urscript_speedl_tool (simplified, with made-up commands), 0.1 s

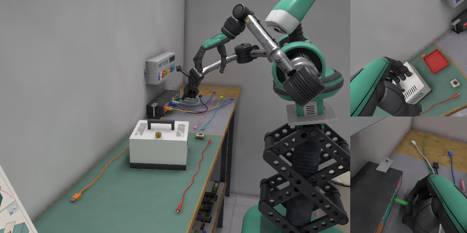R 48 515 1923, -43 90 12, 29 1 96, 0, tips 17 37 106, 19 54 108, 7 43 70, -10 40 63, -21 39 56. L 133 230 1300, 0 100 0, 97 0 -26, 61, tips 15 -9 125, 21 -85 126, 4 -85 125, -12 -86 122, -27 -87 110. Base. Camera 538, 0 30 95, 100 -1 0

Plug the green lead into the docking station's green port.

right: speedl(in_tool([0.006, 0.001, 0.000, 0.00, 0.00, 0.00]), a=5)
right: rq_move(255)
right: set_thumb([0.000, 0.000, 0.000])
right: set_index([0.000, 0.000, 0.000])
right: set_middle([0.001, 0.000, -0.017])
right: set_ring([0.000, -0.001, -0.013])
right: set_little([0.000, 0.000, 0.000])
left: speedl(in_tool([0.000, 0.000, 0.000, 0.00, 0.00, 0.00]), a=5)
left: rq_move(94)
left: set_thumb([0.000, 0.000, 0.000])
left: set_index([0.000, 0.000, 0.000])
left: set_middle([0.000, 0.000, 0.000])
left: set_ring([0.000, 0.000, 0.000])
left: set_little([0.000, 0.000, 0.000])
set_base([0.000, 0.000, 0.00])
